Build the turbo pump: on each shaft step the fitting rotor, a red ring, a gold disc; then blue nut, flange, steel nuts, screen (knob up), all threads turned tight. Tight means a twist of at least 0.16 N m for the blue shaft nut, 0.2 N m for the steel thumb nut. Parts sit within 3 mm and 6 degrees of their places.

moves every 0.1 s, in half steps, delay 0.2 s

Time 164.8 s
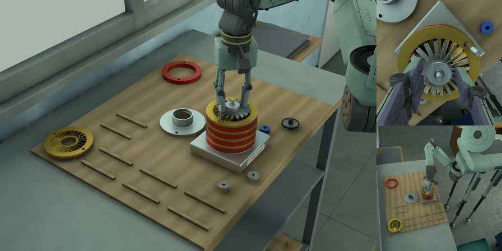C535 R520649495500600500599500515042e591601550

R488440525
R477468547500498498500
R463504572
R454530591
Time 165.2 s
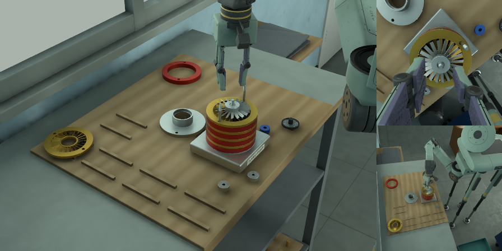C535 R519637498499600500599501515036e591597548

R447544603e497536516
R444548610
R444546610502498502500
R446546611
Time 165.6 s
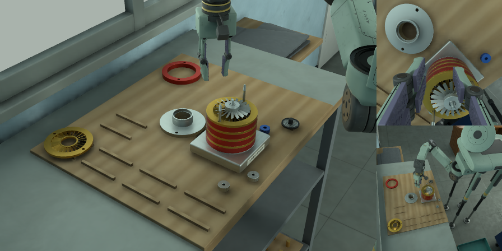C535 R509642517501600499599499516036e590603551

R446548611
R444548614
R444548610
R442548610502498502500
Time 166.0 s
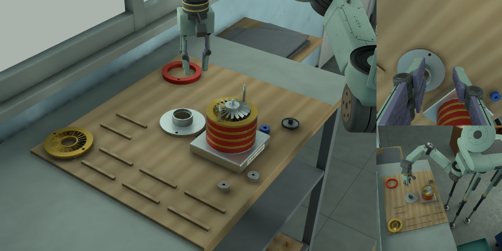C535 R498652540501600499599500517036e586611554

R442548610
R444548612
R449544605
R451540595504498500500
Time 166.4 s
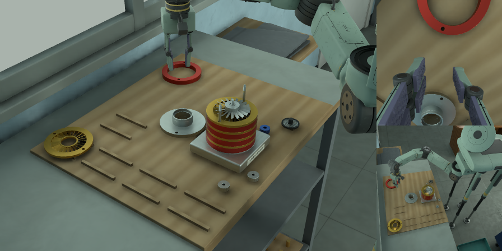C535 R487662562500600498598500518036e576617554

R461530574
R472522552
R486512527
R495504510
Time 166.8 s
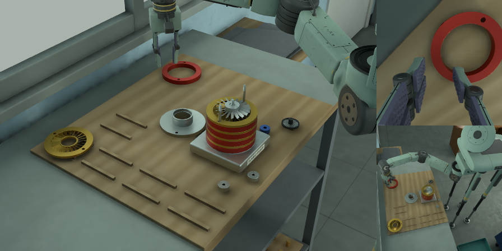C535 R478669580501600499598499518036e563621552

R498500502
hold
hold
R500500500
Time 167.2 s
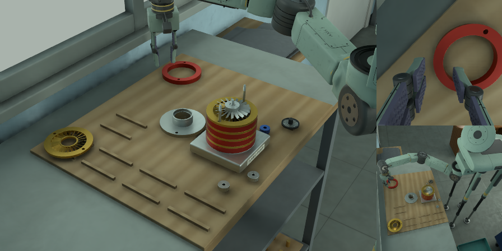C535 R477670582500600500598500518036e561622551

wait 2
R500512500
R498526500
R498538502
R498542502
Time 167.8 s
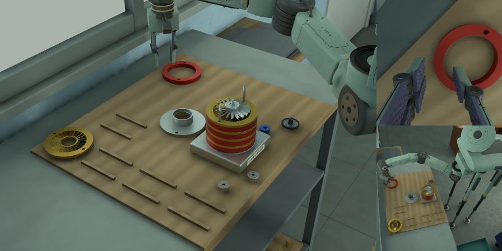C535 R477670582500600500598500518036e561622552

R500536500
R500524500
R500512500
hold
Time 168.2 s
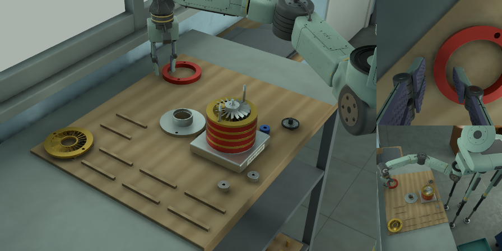C535 R477678582500600500598500518036e561626552

hold
R500498500500500500464
hold
hold
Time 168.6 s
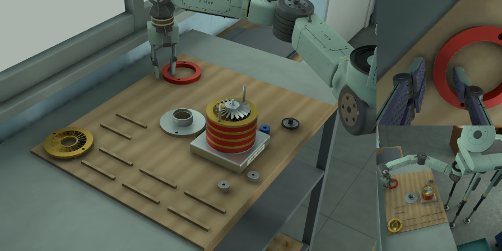C535 R477680582500600500598500518036e562627552

R500500500
hold
hold
hold
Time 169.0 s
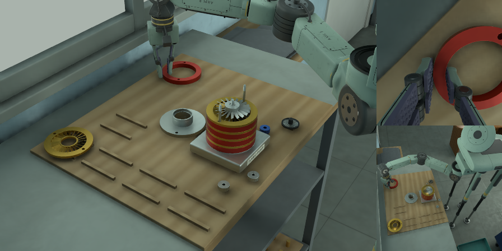C535 R477680582500600500598500518016e562627552

hold
hold
hold
R503484492500502500500
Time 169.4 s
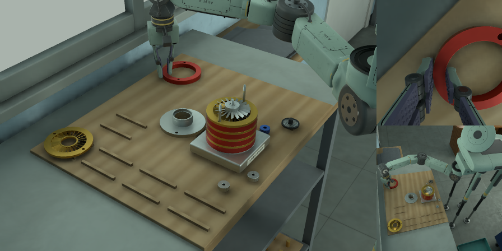C535 R477680582500600500598500519016e562627552

R510466477500504500500
R520446447500510500500
R532436418500514500500
R539430400498516500500
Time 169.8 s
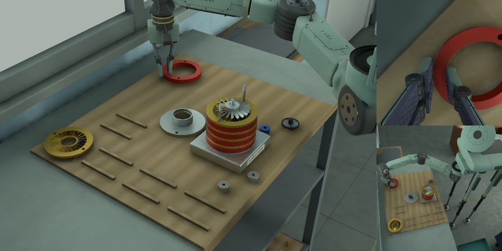C535 R478677581500600500598500517015e563625553

R542428391498518498500
R539428392498518498500
R540430390498518498500
R542428391498518500500
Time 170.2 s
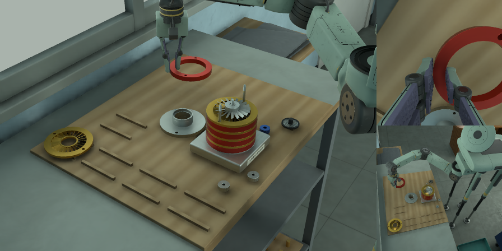C535 R485663562499600501600501506015e574618554

R541428393498518498500
R542428391498518498500
R542430387498518498500
R544440387498518498500
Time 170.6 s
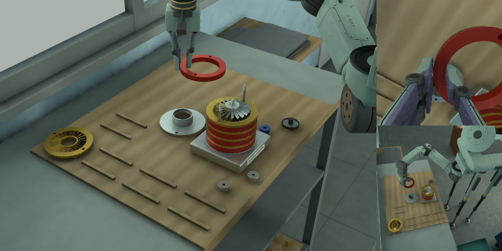C535 R493649540499600501600501493015e580609553

R544454383498518498500
R542480387498516500500
R537500398496514500500
R529510422496512498500
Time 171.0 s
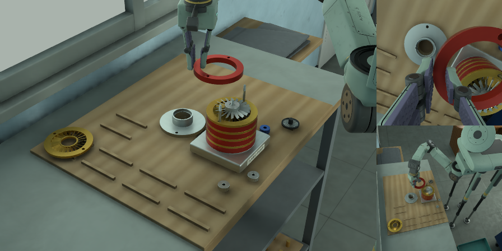C535 R501637516499600501598501480015e583599549

R520512447498508498500e488500499
R508508472
R503502488
hold
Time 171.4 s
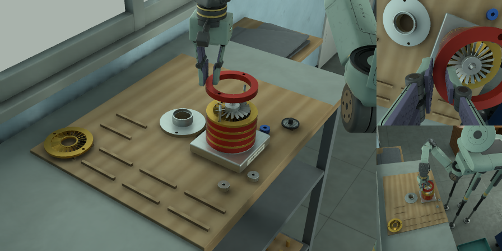C535 R508638500500600501596501472015e582595547

R500498500
hold
hold
hold
hold
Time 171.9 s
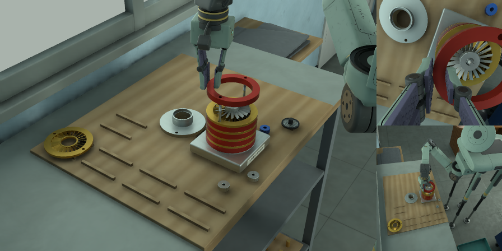C535 R508639498500600500596500472015e582596547

R500500500
R500502500
R500506500
R500508500
R500510500
R500510500
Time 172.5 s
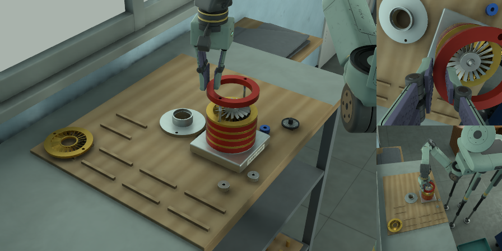C535 R508640498500600500596500472015e582596548

R500510500
R500510500
R500510500
R500510500
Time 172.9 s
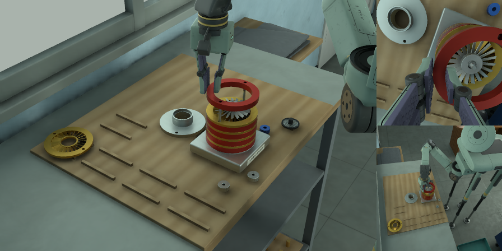C535 R508642498500600500596500472015e582597548

R500510500
R500508500
R500504500
R500502500
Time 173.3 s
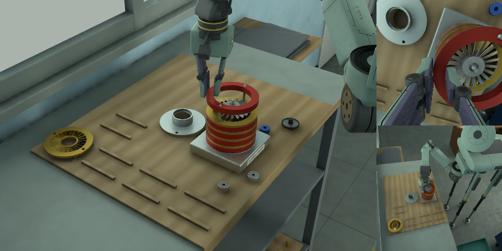C535 R508644498500600500596500472015e582598548

hold
hold
hold
R502502500
hold
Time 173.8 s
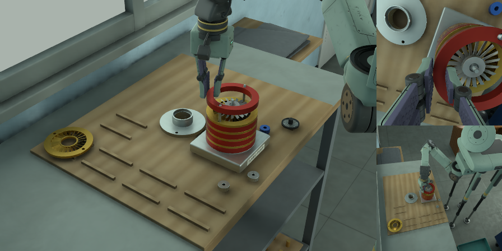C535 R508645498500600500596500472015e582599549

hold
hold
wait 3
R500506498502500498500
R500516498
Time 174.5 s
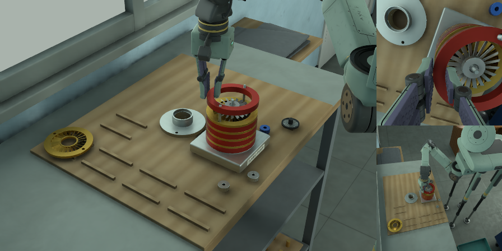C535 R508645498499600500596501472015e582599549

R500524500502500498500
R500524500
R500518500
R500512500
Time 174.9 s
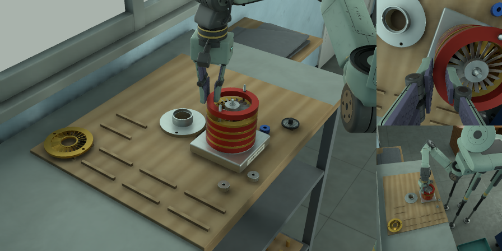C535 R508649498500600502596500472015e581599549

R500506500
hold
hold
R500500500502500500510
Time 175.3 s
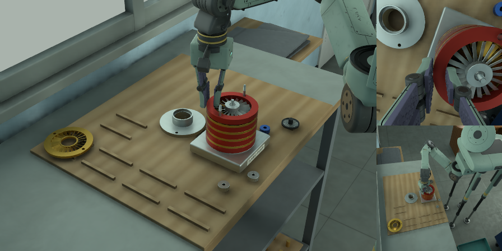C535 R508651498500600502596500472015e581600549

hold
hold
hold
hold
hold
